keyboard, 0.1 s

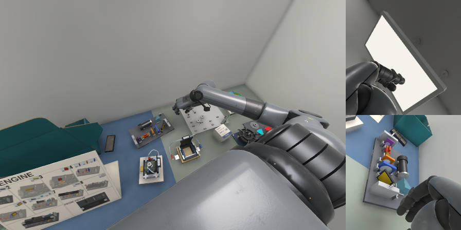R 56 610 466, 0 98 18, -100 1 -7, 32, tips 17 22 124, 26 71 125, 6 71 125, -13 40 67. L -417 -138 53, 39 -76 53, 87 49 5, 96, tips 17 13 122, 29 -106 123, 6 -107 125, -18 -107 121. Base. Head -30 54. Camera 1576, 0 81 59, 100 0 0

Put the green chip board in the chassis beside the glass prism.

R> d23 f1 q3
